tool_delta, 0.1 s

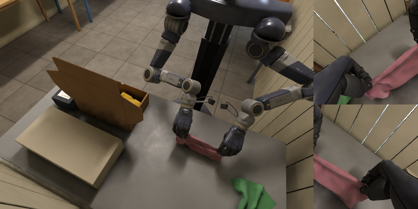R 159 761 370, 1 97 -24, -31 -23 -92, 0, tips 14 40 125, 21 51 125, 4 49 126, -12 47 122, -27 49 109. L 321 763 300, -18 97 -15, 47 22 85, 0, tips 16 -38 124, 21 -51 126, 4 -52 125, -12 -47 121, -27 -49 110. Base. Camera 1642, 3 81 59, 100 -4 0

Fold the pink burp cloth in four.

R500487508496500500500t505539479i498480490m501488493r500500500 L500513508503500500500t503464480i498523489m501510495r500500500 B500500500
